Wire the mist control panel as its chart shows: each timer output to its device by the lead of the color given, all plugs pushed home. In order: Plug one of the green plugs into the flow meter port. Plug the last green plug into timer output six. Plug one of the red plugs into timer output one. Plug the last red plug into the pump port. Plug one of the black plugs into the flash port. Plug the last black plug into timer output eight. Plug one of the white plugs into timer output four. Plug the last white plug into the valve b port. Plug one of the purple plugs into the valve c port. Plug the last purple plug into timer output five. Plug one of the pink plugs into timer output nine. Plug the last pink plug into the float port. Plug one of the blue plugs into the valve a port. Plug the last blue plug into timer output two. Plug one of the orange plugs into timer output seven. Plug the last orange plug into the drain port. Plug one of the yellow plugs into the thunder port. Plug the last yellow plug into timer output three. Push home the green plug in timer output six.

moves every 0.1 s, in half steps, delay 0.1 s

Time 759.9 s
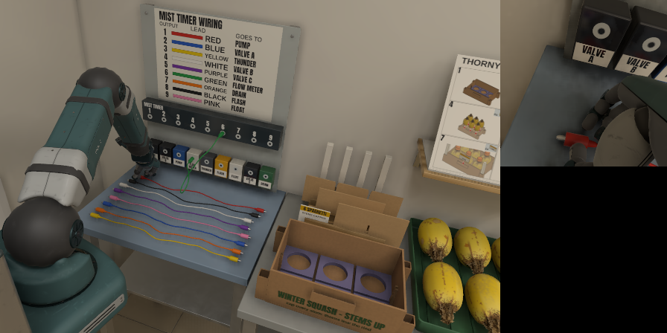C530 R418689536458591507557520580010t518529606i518564607m507544574e425571448

R505504509511502500500i499500501
R503504508513500500500
R502502506512496498500
R501502504511496496500
R501504504511496496500
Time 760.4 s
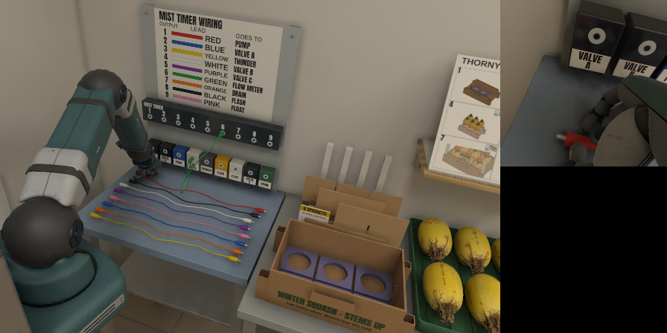C530 R419690539459590516556511582010t518529606i518564608m507544574e426573449

R499504504511496496500
R499504504509496497500i499502501
R499504504509496497500
R501504502509496497500
hold
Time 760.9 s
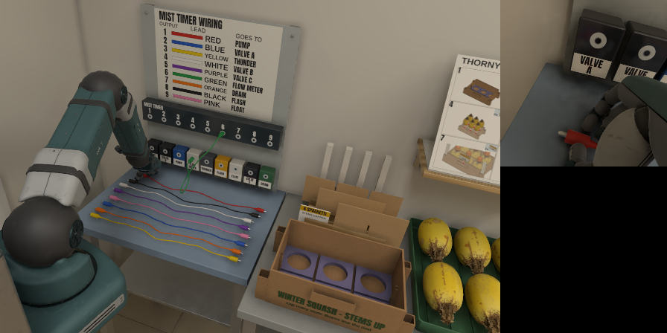C530 R419690540461589523554501584010t518529606i518564608m507544574e426574449

hold
R498502501
Rt500505500i500495500
Ri501495500
Ri501495500
Ri501495500
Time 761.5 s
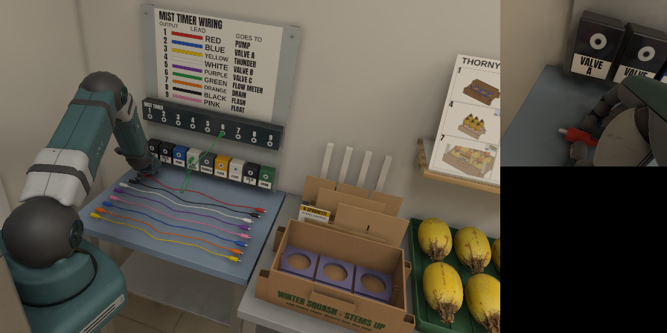C530 R420690540462589524553500585005t518532606i518561608m507544574e426574449

Rt500500499i500498499
Rt501507496i501492495m500500498
Rt502514492i503487491m500500497
Ri503487492m500500497
Rt501508496i502491496m500500497
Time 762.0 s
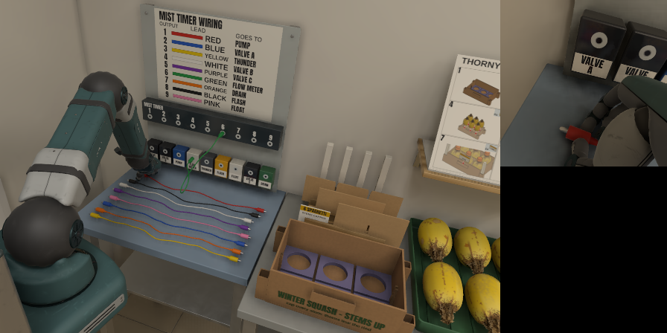C530 R419690540462589524553500585001t518535605i519557606m507544572e426574449

Rt500504498i501495498m500500497
Rm500500497
Rm500500497
Rm500500497
R499494498499502503500
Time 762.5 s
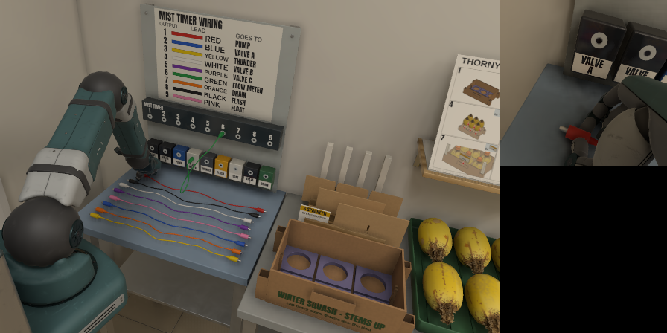C530 R419690540462589524553500585001t519535605i519558607m507544567e426574449

R500484494498506507500m500500497
R498470490496512512500t500507497i502492497
R497454486494518517500
R496448484492522520500m500501499
R496448482491524522500t500508496i500491495
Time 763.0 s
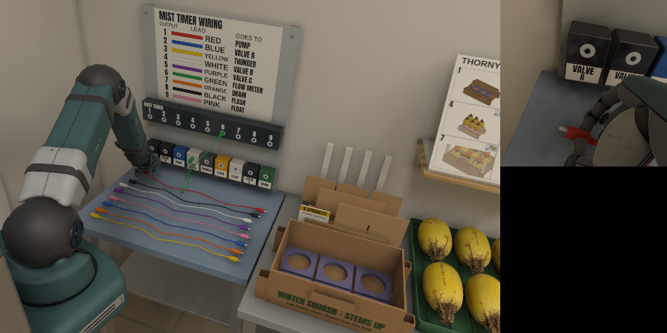C530 R419682538455586526562509578001t518535606i520557608m507544564e426565445

R495450485491524522500
R495450487491526522500
R495452487489526521500t501507497i502492496
R493452488489526521500t501508496
R493454488489528521500i502491495
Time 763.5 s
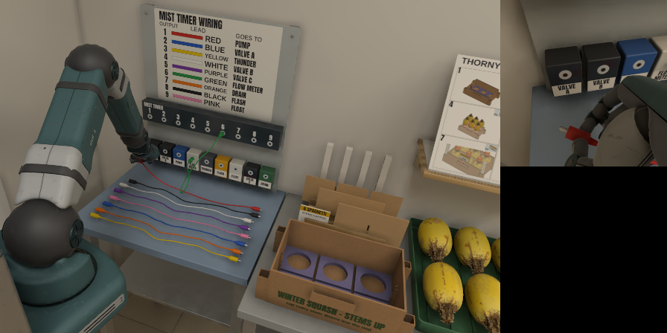C530 R417670534445578530574528561002t518535606i518557608m507545563e425556440

R493452488490528521500
R493452488490528521500
R493452488490528519500i501492496
R491452488490528519500t500507497
R491450488490528519500
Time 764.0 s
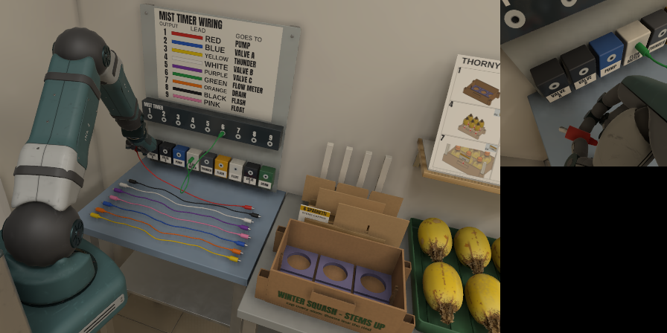C530 R415655531440569540580550534002t518535606i519557608m507545563e424546431

R491450486487528517500
R493452486487528517500t501508496i501491495
R493450488489530517500t501510495i501490494
R491450488489530517500t501507496i501492496
R492454495488530515500
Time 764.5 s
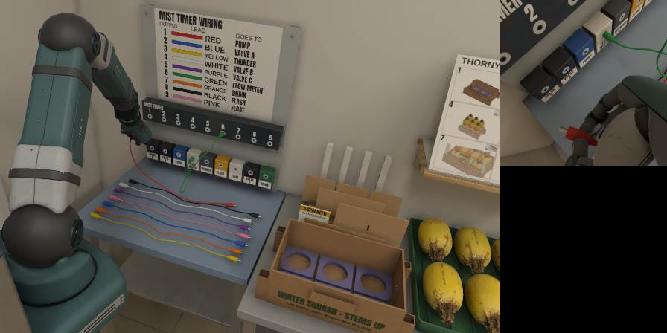C530 R413641527441563551576565506002t518534606i518557608m507545563e423539423

R496462508490530514500t501509496i502491495
R505480532491528512500m500500499
R517502560491524510500t501507497i502492496
R523516575494520506500t501508496
R522520573498516505500t501510495i502490494
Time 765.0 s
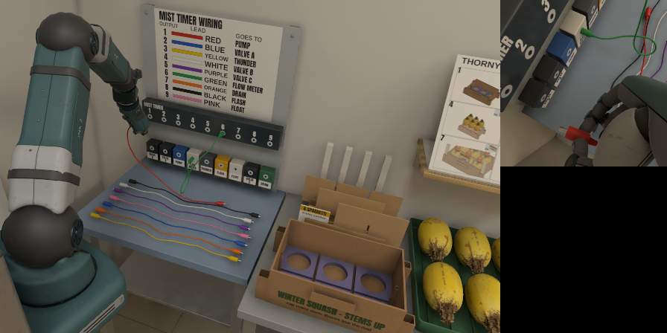C530 R414635534448562559567572482002t518534606i519557608m507545562e423542427

R519512559499510503500t501512494i501488493
R518506543500506500500t501514493i501486492m500500501
R511502526t502516491i499485490
R504500511i498486491
Rt503514492i501488493
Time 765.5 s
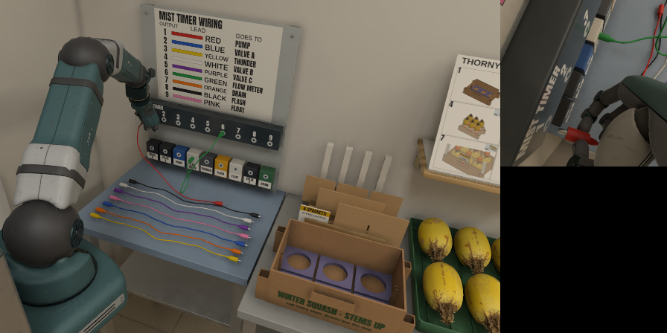C530 R419638549452562562563573475001t517534606i520556607m507545563e424554438

Rt502509495i501492496m500500499
Rt502508496i499493496
hold
R500498500496500499500
R501498504483502500500
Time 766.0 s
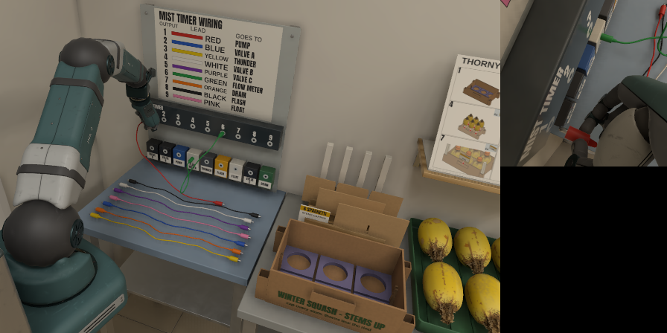C530 R419638549452562562563573475002t518534606i519557608m507545562e424554438

R502496506475502501500
R503498508470502500500t501509495m500500501
R502496506475502501500t501508496
R502498506487500500500t502510495i502492496
R503500508t501508496i501493496
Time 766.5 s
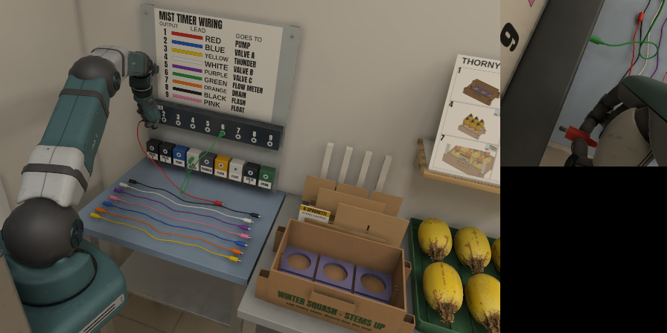C530 R420637550453574548562566459002t518534606i519557608m507545563e424567446

R503500508500500500500
R503500508503502501500
R502500506509506501500
R502498506511508502500t502510495i502491495
R502500506507506502500t502511494i502489494
